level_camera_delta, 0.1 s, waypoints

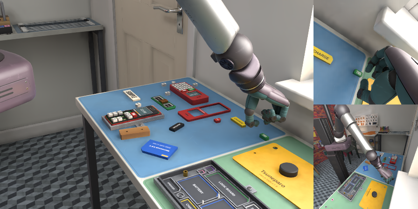R 255 411 767, -1 100 0, 92 1 39, 7, tips 18 31 106, 18 63 108, 6 43 74, -10 40 66, -21 39 60. Base. Camera 450, 0 41 91, 100 0 0

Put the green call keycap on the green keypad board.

R504507502500500500499i500500500m500500499r500501500l500500500 B500500500
